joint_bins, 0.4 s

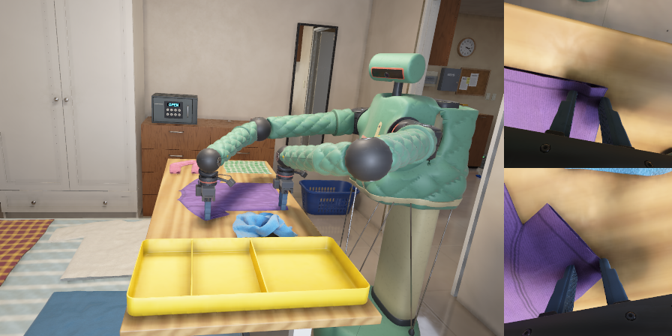R joints 85 0 -92 64 -94 85 -116, 868 226 14, -1 0 -100, -1 100 0, 31. L joints 95 47 -109 131 82 -77 84, 560 135 14, 0 0 -100, 0 100 0, 30. Torso joints 617. Base. Camera 916 1414 546, -16 -95 -28, -99 15 7

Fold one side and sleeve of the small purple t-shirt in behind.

128 131 128 131 128 128 128 58 127 126 129 128 128 128 130 55 128 128 128 128
